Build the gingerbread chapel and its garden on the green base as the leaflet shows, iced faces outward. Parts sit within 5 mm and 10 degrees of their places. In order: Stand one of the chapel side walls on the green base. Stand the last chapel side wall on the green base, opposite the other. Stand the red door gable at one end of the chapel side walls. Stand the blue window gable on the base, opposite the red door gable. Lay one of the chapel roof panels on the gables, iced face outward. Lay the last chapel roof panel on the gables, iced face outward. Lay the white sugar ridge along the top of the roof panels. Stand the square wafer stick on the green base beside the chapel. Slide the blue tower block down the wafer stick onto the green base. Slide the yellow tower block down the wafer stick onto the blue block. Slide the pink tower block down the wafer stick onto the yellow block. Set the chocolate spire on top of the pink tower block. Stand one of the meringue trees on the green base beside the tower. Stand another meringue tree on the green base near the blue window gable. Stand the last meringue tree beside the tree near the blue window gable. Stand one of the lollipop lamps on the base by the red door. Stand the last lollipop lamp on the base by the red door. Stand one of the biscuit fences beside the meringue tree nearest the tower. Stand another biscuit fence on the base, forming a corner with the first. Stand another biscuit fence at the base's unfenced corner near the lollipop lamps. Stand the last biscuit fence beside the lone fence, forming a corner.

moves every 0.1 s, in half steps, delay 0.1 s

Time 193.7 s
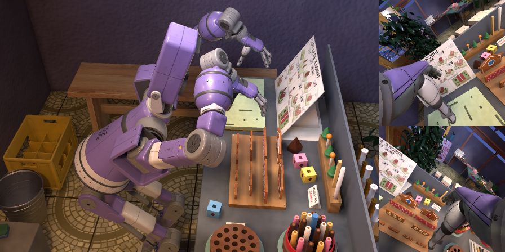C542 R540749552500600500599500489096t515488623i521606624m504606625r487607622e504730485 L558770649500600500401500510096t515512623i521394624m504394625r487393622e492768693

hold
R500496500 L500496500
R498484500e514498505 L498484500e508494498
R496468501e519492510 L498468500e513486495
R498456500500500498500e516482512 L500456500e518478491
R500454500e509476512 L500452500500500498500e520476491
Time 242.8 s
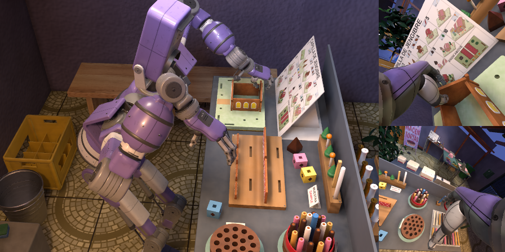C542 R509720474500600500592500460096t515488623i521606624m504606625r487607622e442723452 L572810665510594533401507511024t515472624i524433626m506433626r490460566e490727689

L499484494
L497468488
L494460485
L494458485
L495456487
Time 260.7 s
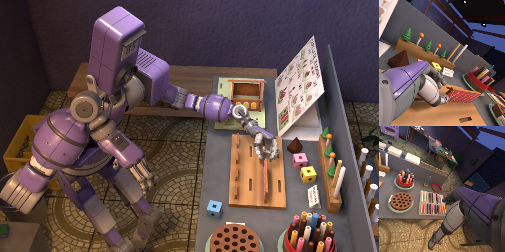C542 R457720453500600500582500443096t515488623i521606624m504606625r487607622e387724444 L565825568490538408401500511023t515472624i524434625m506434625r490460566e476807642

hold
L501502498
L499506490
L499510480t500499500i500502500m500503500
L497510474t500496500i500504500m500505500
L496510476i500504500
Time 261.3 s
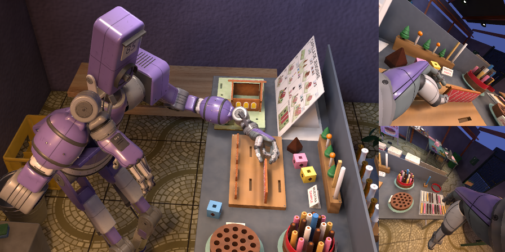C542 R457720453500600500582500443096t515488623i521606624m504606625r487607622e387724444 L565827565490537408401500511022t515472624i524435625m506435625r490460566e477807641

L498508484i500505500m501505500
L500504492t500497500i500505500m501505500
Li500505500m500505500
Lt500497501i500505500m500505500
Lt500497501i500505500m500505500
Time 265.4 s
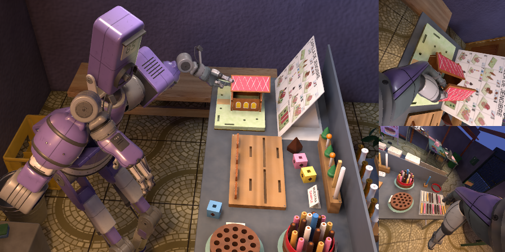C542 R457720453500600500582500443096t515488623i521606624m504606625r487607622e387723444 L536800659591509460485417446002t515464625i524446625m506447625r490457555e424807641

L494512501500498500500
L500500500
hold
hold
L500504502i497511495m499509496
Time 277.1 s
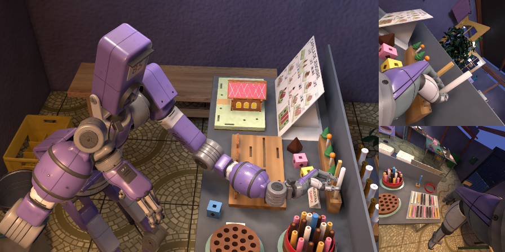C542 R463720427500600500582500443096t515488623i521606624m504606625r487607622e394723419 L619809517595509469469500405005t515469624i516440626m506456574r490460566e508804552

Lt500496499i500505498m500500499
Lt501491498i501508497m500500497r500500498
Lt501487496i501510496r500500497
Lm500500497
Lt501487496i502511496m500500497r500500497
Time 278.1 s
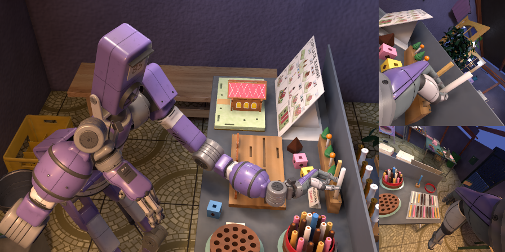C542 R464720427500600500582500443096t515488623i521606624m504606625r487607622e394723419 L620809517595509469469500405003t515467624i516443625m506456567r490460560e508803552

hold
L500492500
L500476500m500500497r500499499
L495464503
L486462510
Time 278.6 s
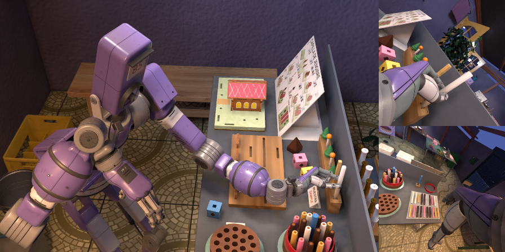C542 R464720427500600500582500443096t515488623i521606624m504606625r487607622e394723419 L619804517595509469469500405003t515467624i516443625m506456563r490458557e508804552

L470468526503498505500m500499499r500499499
L448474553505498511500
L433480575508498523500
L432482588511494534500e465534555
L437484591513492544500e483518546
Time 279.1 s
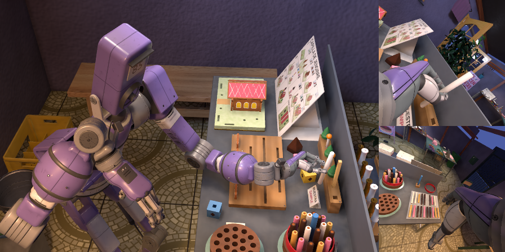C542 R463720427500600500582500443096t515488623i521606624m504606625r487607622e394723419 L605798533592527473472500404004t515467624i516443625m506455562r490457556e499813564

L444488587514492548500e496506534
L448488588513492550500e507498527
L450490587512494548500e514490523
L451488591513494550500t503488496e523484525
L456490592511492551500e526482512
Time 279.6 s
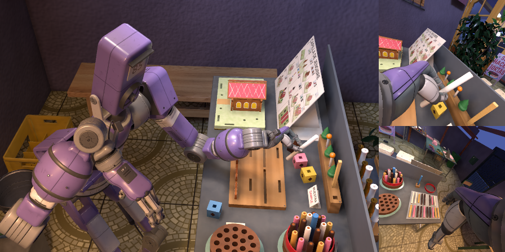C542 R463720427500600500582500443096t515488623i521606624m504606625r487607622e394723419 L591797555575563482476500403004t515467624i516443625m506455562r490457556e499814571

L456490594511492551500e526484489
L458492593511492551500e525484471
L462492592511492551500e525478438
L463494596510490553500e529468420
L462498594509490551500e535460435
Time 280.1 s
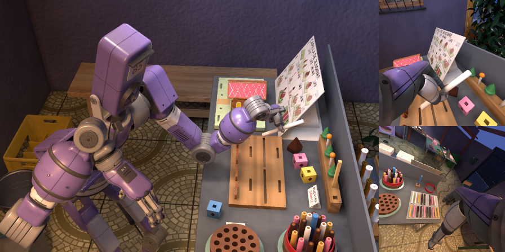C542 R463720427500600500582500443096t515488623i521606624m504606625r487607622e394723419 L578795581540592493482500402003t516467624i516442626m506455562r490457556e505809566

L463498596509492551500e540456465
L464498600509494549500t501489497e541456491
L463498606507494544500e538458503
L462496615507494533500e535460499
L460496618505496519500e531460494
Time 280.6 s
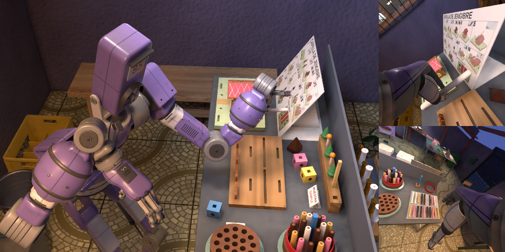C542 R464720427500600500582500443096t515488623i521606624m504606625r487607622e394723419 L565794612496600500489499401004t516467624i516443625m506455562r490457556e517796558

L462498617502498510500e531458494
L463500619e532458510
L467502620e526472543
L471502621e518484570
L478502621
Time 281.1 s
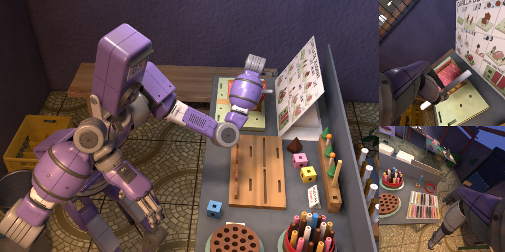C542 R463720427500600500582500443096t515488623i521606624m504606625r487607622e394723419 L556795640491600500490499401004t516467624i516443625m506455562r490457556e524788562

L487504619
L499512601
L512520569
L514520540
L508510516
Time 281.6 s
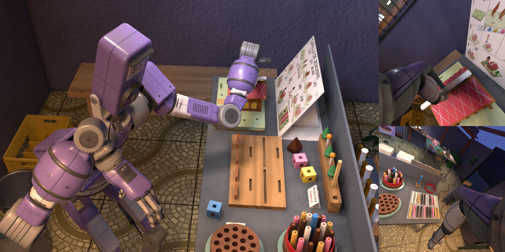C542 R463720428500600500582500443096t515488623i521606624m504606625r487607622e394723419 L555798666491600500490499401004t516467624i516443625m506455562r490457556e526784582

Lt500488496
L502500500
hold
L502504500
L502508501500502502500
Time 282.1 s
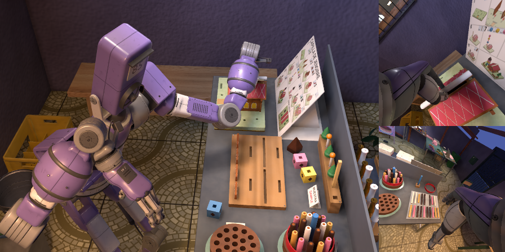C542 R463720427500600500582500443096t515488623i521606624m504606625r487607622e394723419 L555798667492600501490500401003t516467624i516442625m506455562r490457556e526784583

L500510502
L500510502500502502500
L500510502
L500512500
L500512500500500502500
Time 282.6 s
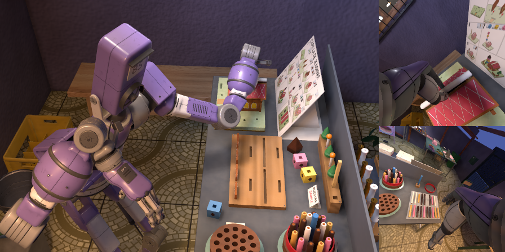C542 R464720427500600500582500443096t515488623i521606624m504606625r487607622e394723419 L555801668490599501488500401003t516467624i516442625m506455562r490457556e525785584

L500512500
L500508500
hold
L500500500
hold
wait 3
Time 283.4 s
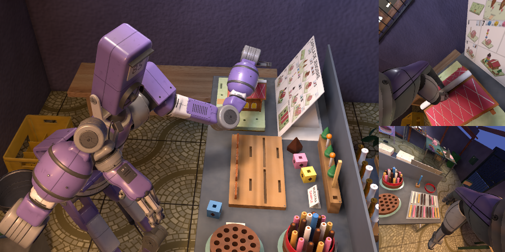C542 R463720427500600500582500443096t515488623i521606624m504606625r487607622e394723419 L555803667489599502488500401003t516467624i516442626m506455562r490457556e525786583

hold
L500498500t500494498i501506498
Lt500499500i500501500
L500498500t500501500i500499500
L500498500t500501500i500499500
Lt500502500i500498500
Lt500502500i499497500
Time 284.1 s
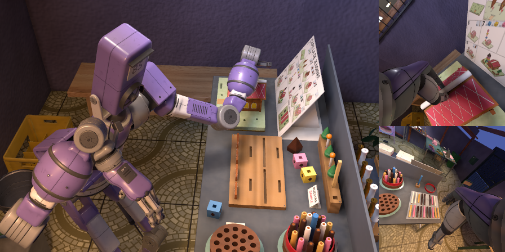C542 R463720427500600500582500443096t515488623i521606624m504606625r487607622e394723419 L555803667489599502488500401006t516469624i516441626m506455562r490457556e525786583

Lt500508500i499491500m500500502r500501503
Lt500506500m500503505r500502506
Lt500504500m500501505r500503507
Lm500501507r500501506
L500496500m500500506r500500504
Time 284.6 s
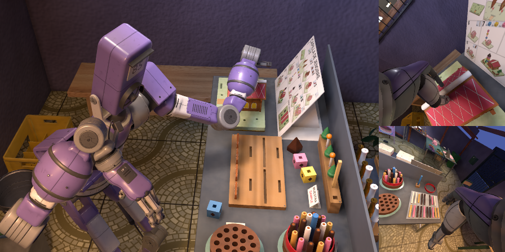C542 R463720427500600500582500443096t515488623i521606624m504606625r487607622e394723419 L555802667489599502488500401016t515475624i515432626m506457566r490460561e525786583

L502480500m500500505
L505462497r500500502
L514458482m500500502
L521462462
L533476427
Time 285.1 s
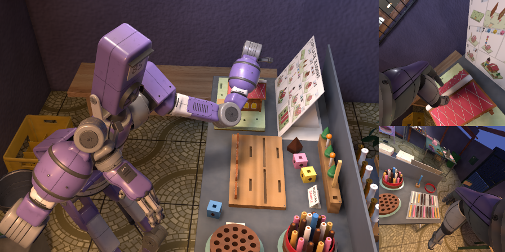C542 R463720427500600500582500443096t515488623i521606624m504606625r487607622e394723419 L557796666489599502488500401017t515476624i515431626m507457573r490460566e526783584

L544490398
L549500384
L548504382
L550508380
L549510384498500499500
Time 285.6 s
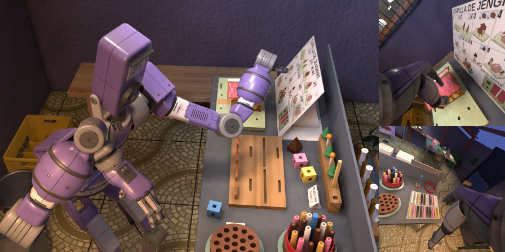C542 R464720427500600500582500443096t515488623i521606624m504606625r487607622e394723419 L568793639489599502488501401017t515476624i515431626m507457574r490460566e527784567

L546510383498500492500
L546510381497500486500
L542510384496500478500
L542510384496500468500
L542512382494500462500
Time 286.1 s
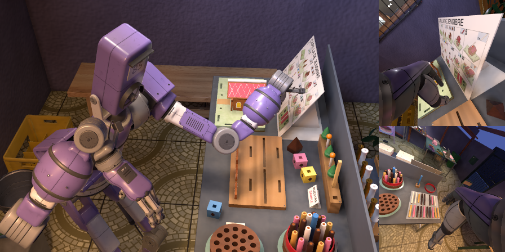C542 R464720427500600500582500443096t515488623i521606624m504606625r487607622e394723419 L581796608500600500489500401017t515476624i515431626m507457574r490460566e522784548

L541514386494500462500e455524446
L541514386494500462500e457540476
L544516381494500462500e459554502
L543516386494500462500e470550518
L543518386494500462500e477542524
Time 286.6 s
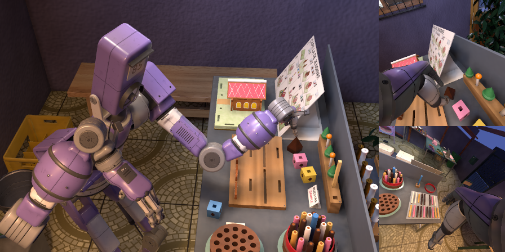C542 R463720427500600500582500443096t515488623i521606624m504606625r487607622e394723419 L594799575535594497489500401017t515476624i515431626m507457574r490460566e511793538

L545518385494500462500e487532530
L545520387494500462500e500520531
L549522386495502466500e513500528
L549522394495502472500e530478519
L546522416497500482500e537464509
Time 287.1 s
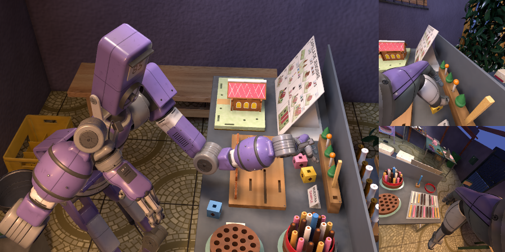C542 R463720427500600500582500443096t515488623i521606624m504606625r487607622e394723419 L607803544564576493489500401017t515476624i515431626m507457574r490460566e509799544

L539522442498500492500e535460501
L525512475e521474501
hold
hold
hold
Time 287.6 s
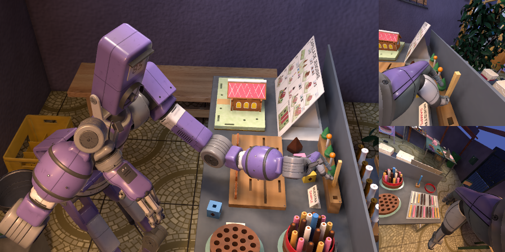C542 R463720427500600500582500443096t515488623i521606624m504606625r487607622e394723419 L616807530570571492489500401017t515476624i515431626m507457574r490460566e516792545

hold
L500500500
L506506500
L516516498502500500500
L524522498t500496500i500507499
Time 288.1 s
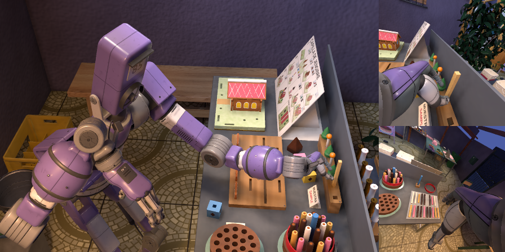C542 R463720427500600500582500443096t515488623i521606624m504606625r487607622e394723419 L617808530570571492489500401017t515476624i515431626m507457574r490460566e516792545

L524524498
L518518499t499496500i500506500
L510510499t500496500i501504500
L504504499t500496500i501504500
Li501506500
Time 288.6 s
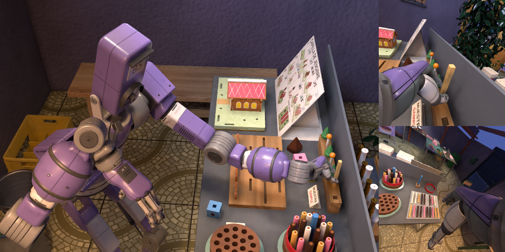C542 R463720427500600500582500443096t515488623i521606624m504606625r487607622e394723419 L621813530570571493489500401008t515470624i516439626m507457574r490460566e519787543

Lt500496500
L500500500t500496500i500505500
Lt500498500i500503500
Lt500497499i501505498r500500499
Lt500495498i501507497m500500497r500500497
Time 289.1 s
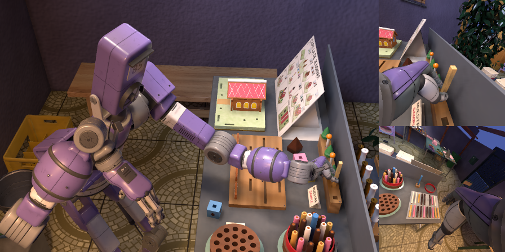C542 R463720427500600500582500443096t515488623i521606624m504606625r487607622e394723419 L621813529570571493489500401003t515467625i516443626m507457574r490460566e519786543

L500492500t500493498i501507498
L500478500m500500497r500500497
L500466500m500500497r500500497
L500458502i501507498m500500497
L498448509
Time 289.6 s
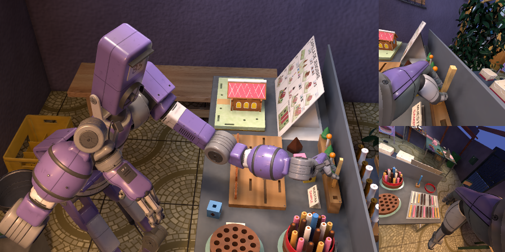C542 R463720427500600500582500443096t515488623i521606624m504606625r487607622e394723419 L621808529570571493489500401002t515467624i516444626m507457570r490460562e519786543

L494438518t501494499m500499498r500499498
L490432532
L486428543
L484430552
L482438558
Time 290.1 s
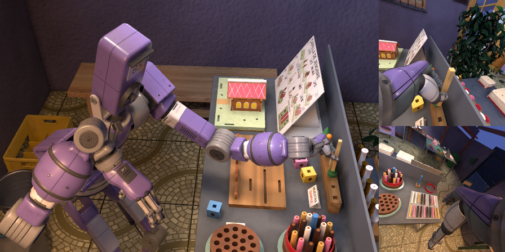C542 R463720427500600500582500443096t515488623i521606624m504606625r487607622e394723419 L619790537570571492489500401002t515467625i516445626m507456567r490459559e520786546

L481444563
L480448567500498500500e509506541
L478454574
L478460574
L476462576
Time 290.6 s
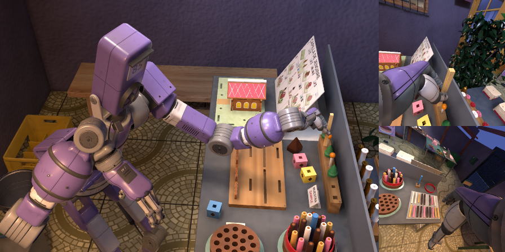C542 R464720427500600500582500443096t515488623i521606624m504606625r487607622e394723419 L613776556570571493490500401002t515467625i516445626m507456567r490459559e522789556

L475468579
L475472579498500500500
L476474583
L476476583
L473482581
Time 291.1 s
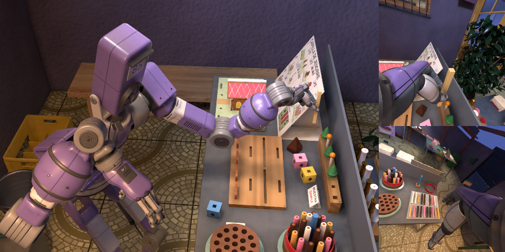C542 R463720427500600500582500443096t515488623i521606624m504606625r487607622e394723419 L606767577570571492489499401002t515467625i516445626m507456567r490459559e523791568

L472486584e495506553
L474490583e494506555
L474492583
L472494586t502493498i501506498m500500499
L472496584
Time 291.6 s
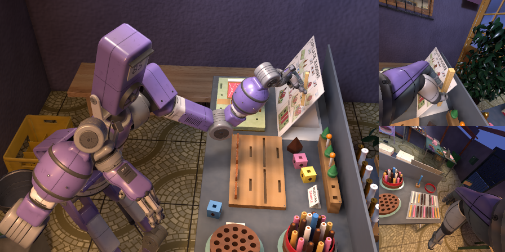C542 R464720427500600500582500443096t515488623i521606624m504606625r487607622e394723419 L599764600570571492489499401002t515467625i516445626m507456567r490459559e521793581

L472500584
L472502586
L472506584
L472508584
L472510584
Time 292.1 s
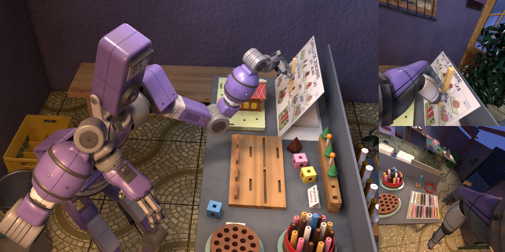C542 R463720427500600500582500443096t515488623i521606624m504606625r487607622e394723419 L591765625570571492489499401002t516467624i516444626m507456566r490459559e516795594

L472512584e478506537
L471516582e476508535
L471520582
L473522579
L471526582
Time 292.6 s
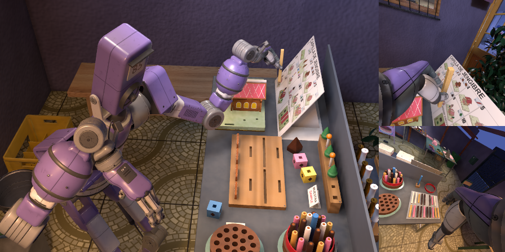C542 R463720427500600500582500443096t515488623i521606624m504606625r487607622e394723419 L584769645570571492489499401002t516467624i516444626m507456566r490459559e511797601

L472528577
L472532577
L472534575502498501500
L472536575
L473540573
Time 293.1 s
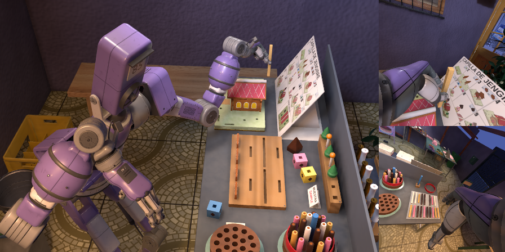C542 R463720427500600500582500443096t515488623i521606624m504606625r487607622e394723419 L576777667570571492490500401002t516467624i516444626m507456566r490459559e506798606

L473544571
L474548567
L473554565
L475558562
L475564556
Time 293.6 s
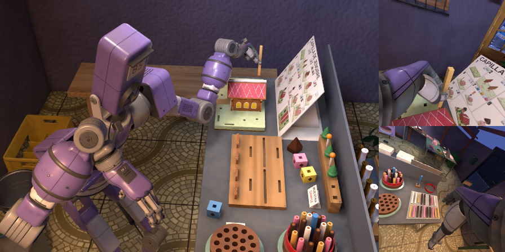C542 R463720427500600500582500443096t515488623i521606624m504606625r487607622e394723419 L569790685570571492490500401002t516467624i516444626m507456566r490459559e501800611

L476568552
L480572542502498500500
L483574531
L486568518
L492554508
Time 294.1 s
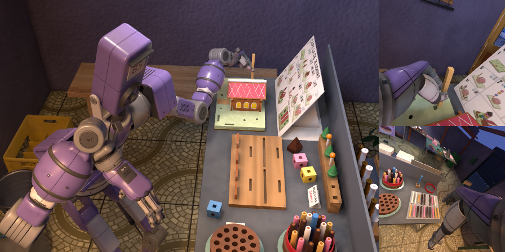C542 R463720427500600500582500443096t515488623i521606624m504606625r487607622e394723419 L563809697570571493490500401002t516467624i516444626m507456566r490459559e495802613

L495536503
L498516500
L500504500500500500500
hold
hold
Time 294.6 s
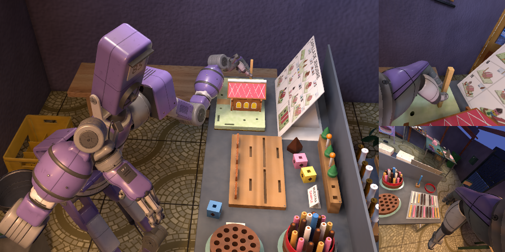C542 R463720427500600500582500443096t515488623i521606624m504606625r487607622e394723419 L562816698570571493490500400002t516467624i516444626m507456566r490459559e493804612

L500500500502500500500t500493498
L502504501506500499500
L502510501510500498500
L501510504509498496500
L501508504507498496500
L500506500
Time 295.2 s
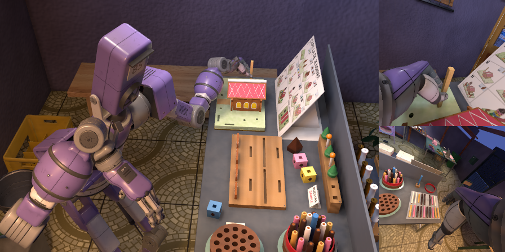C542 R464720427500600500582500443096t515488623i521606624m504606625r487607622e394723419 L563817698572570498491506401002t515467624i516444626m507456566r490459559e493806611

L500506500
L500506500
L500506500
L500506500498500500500
L500508502496500501500
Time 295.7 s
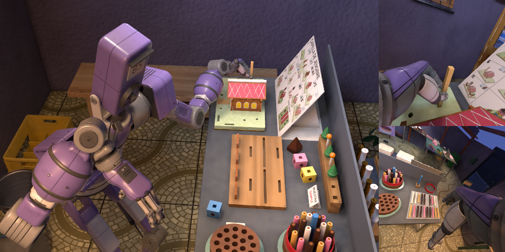C542 R463720427500600500582500443096t515488623i521606624m504606625r487607622e394723419 L563819698572569499491507401002t515467624i516444626m507456566r490459559e492806610

L500510502494500500500
L500510502492500500500
L500512500492500502500
L500500500502500501500
L500496500
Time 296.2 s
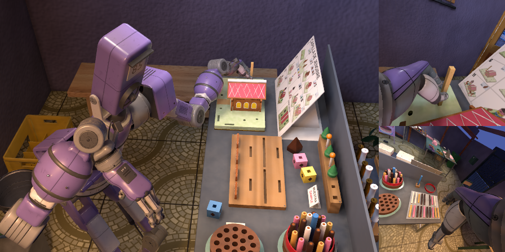C542 R463720427500600500582500443096t515488623i521606624m504606625r487607622e394723419 L563821699572569495491502400002t516467624i516444626m507456566r490459559e493805611

L500496500502500500500
hold
hold
hold
L500502500498500500500
L500506500494500500500
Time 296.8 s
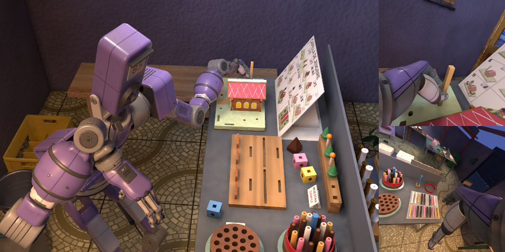C542 R463720427500600500582500443096t515488623i521606624m504606625r487607622e394723419 L563820699572569496491504401002t516467624i516444626m507456566r490459559e492806611

L500508500491500498500
L500508500493500498500
L500510498496500499500
L500500500500500500500
L502500500502500501500
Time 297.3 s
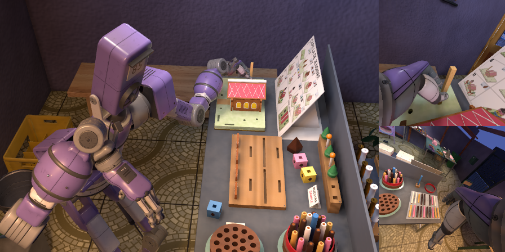C542 R463720427500600500582500443096t515488623i521606624m504606625r487607622e394723419 L563821698573568493491499400002t516467624i516444626m507456566r490459559e493805612

L502500500t498494499i501507498
hold
hold
hold
hold
L500506500502500500500
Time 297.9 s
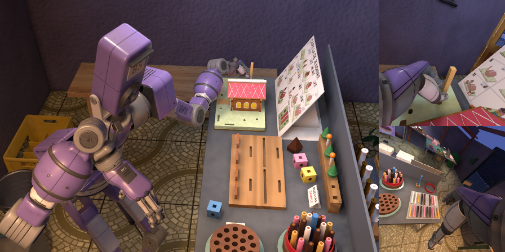C542 R463720427500600500582500443096t515488623i521606624m504606625r487607622e394723419 L563821698573569494491500400002t515467625i516444626m507456566r490459559e493805612

L500510500501500498500
L498510500
hold
L500504500t501493498
hold
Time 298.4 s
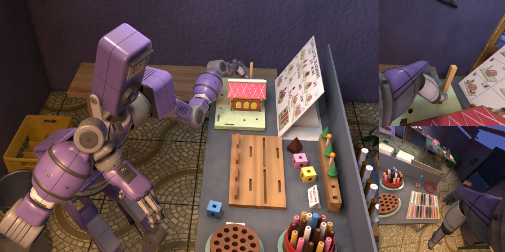C542 R463720427500600500582500443096t515488623i521606624m504606625r487607622e394723419 L562822698573568494491501400002t514467625i516445626m507456566r490459559e492806611

Lt501494498i501505498
Lt500497499i500502499
L502498500t500501500i500499500
hold
L500498500t500502500i500499500
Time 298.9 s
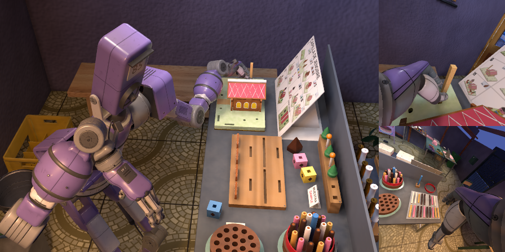C542 R463720427500600500582500443096t515488623i521606624m504606625r487607622e394723419 L563822698573568494491501400003t515468625i516443626m507456566r490459559e492806611

Lt500502500i500498500
Lt500504500i500496500
Lt500508500i499489500m500500502r500501503
Li499489500r500501505
Lt500503500r500501505
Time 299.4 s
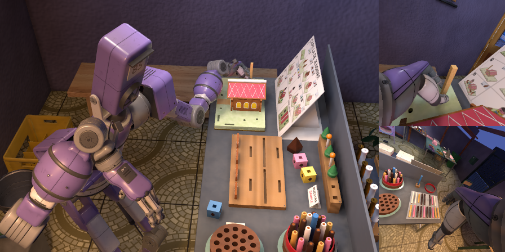C542 R463720427500600500582500443096t515488623i521606624m504606625r487607622e394723419 L563822698573568494491501400013t514474625i516436626m507456567r490459561e492806611

Lm500500502r500500504
Lt501499500
Lm500500502
L498498500m500500502
L488488501
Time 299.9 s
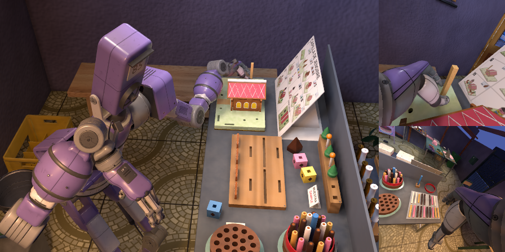C542 R463720427500600500582500443096t515488623i521606624m504606625r487607622e394723419 L563822698573568494491501400017t515476625i515431626m507456570r490460566e492806611

L476478502m499500502
L469474502m499500502
L469472502
L470472504m500500502
L474474503
